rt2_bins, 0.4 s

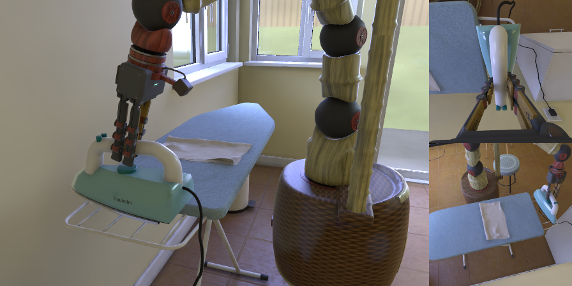R 436 463 1026, 30 0 -95, 0 100 -1, 28. Camera 76 984 1254, 31 -89 -33, -95 -32 0

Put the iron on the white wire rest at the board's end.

0 128 128 105 128 128 128 255
